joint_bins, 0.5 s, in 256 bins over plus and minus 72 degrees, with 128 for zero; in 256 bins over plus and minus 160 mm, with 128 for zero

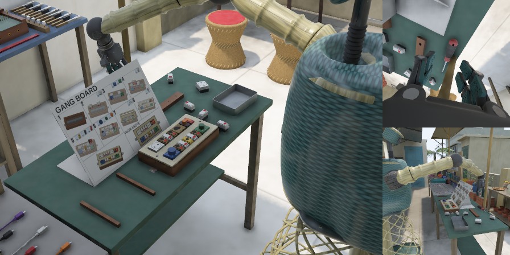R joints 110 12 39 57 -55 -83 121, 941 -188 959, -16 -27 -95, 99 -5 -16, 58. Torso joints 641. Base. Camera -110 1146 1905, 39 -71 -59, -88 -47 -2

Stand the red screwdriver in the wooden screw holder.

121 127 126 126 127 135 130 131 128 128 128 128
